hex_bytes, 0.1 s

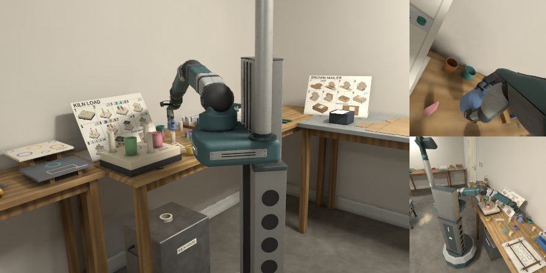R -206 445 2013, -3 100 8, -29 -9 95, 43, tips 15 15 125, 21 74 125, 4 74 125. Base. Camera 1326, -1 25 97, 100 3 0

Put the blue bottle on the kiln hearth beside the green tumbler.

86F76B7307FD80A7C5B3D800800800800800800800800800800800800
